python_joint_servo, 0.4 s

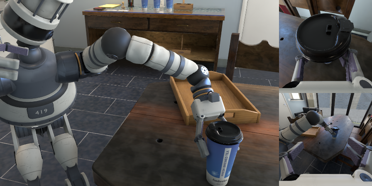R joints 149 65 107 128 129 41 1, 333 -35 358, 26 92 -30, 96 -28 -2, 120. L joints 151 -6 -58 97 112 -72 62, 580 394 101, 74 -21 -64, -34 -94 -8, 76. Torso joints 306. Camera 981 -70 551, -79 43 -43, 48 88 -1
right.servo_j([2.607, 1.126, 1.862, 2.241, 2.255, 0.715, 0.015])
right.gripper.move(0.120)
left.servo_j([2.636, -0.107, -1.016, 1.685, 1.962, -1.265, 1.087])
left.gripper.move(0.076)
torso.move(0.306)

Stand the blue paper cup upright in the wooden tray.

right.servo_j([2.608, 1.128, 1.863, 2.244, 2.256, 0.715, 0.016])
left.servo_j([2.677, -0.113, -1.036, 1.678, 1.916, -1.272, 1.126])
left.gripper.move(0.073)
